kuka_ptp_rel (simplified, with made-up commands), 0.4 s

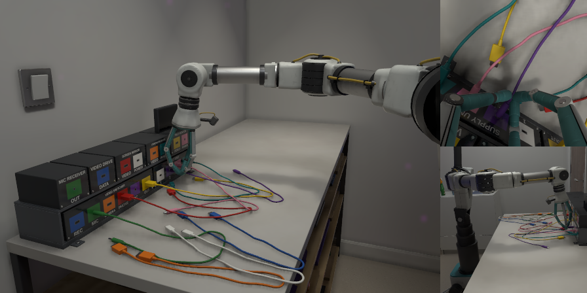R joints 102 52 -94 66 -90 81 102, 709 -368 45, 17 -1 -99, -4 100 -1, 0, tips 0 -9 199, 3 2 199, -4 4 198. Torso joints 247. Base. Camera 199 549 393, 37 -89 -25, -93 -38 -1

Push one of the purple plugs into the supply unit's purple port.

PTP_REL {A1 -0.20, A2 0.58, A3 0.25, A4 1.06, A5 -0.69, A6 -1.80, A7 0.17}
GRIP(45.3)
SET_thumb({thumb_x 0.0, thumb_y 3.0, thumb_z -1.0})
SET_index({index_x -3.0, index_y -2.0, index_z -2.0})
SET_middle({middle_x 3.1, middle_y -1.0, middle_z -2.0})
